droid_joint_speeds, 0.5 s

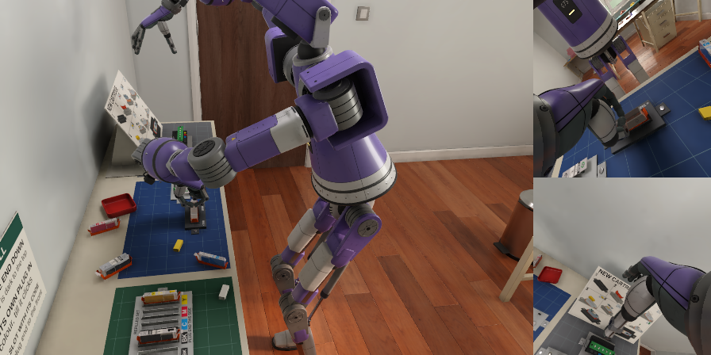R joints 10 117 22 104 103 -59 25, 480 -369 428, 0 0 -100, 100 0 0, 96, tips 15 -12 123, 21 106 124, 4 106 125, -13 107 122. L joints 83 4 -89 58 102 -100 -125, 380 -19 40, -9 0 -100, 100 0 -9, 0, tips 18 -37 107, 19 -52 108, 6 -43 74, -10 -40 66. Torso joints 479. Base. Camera 360 1001 773, -16 -84 -52, -98 17 4

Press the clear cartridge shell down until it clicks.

[-0.01, 0.00, 0.00, -0.01, 0.00, 0.00, -0.01, 0.00, 0.000, 0.000, 0.000, 0.000, 0.000, 0.000, 0.000, 0.000, 0.000, 0.000, 0.000, 0.000, -0.04, -0.06, -0.02, -0.12, -0.04, 0.01, -0.06, 1.00, 0.001, -0.012, -0.007, 0.002, 0.011, -0.006, 0.000, 0.000, -0.002, 0.000, -0.001, -0.002, 0.000, 0.000, 0.000, 0.000]
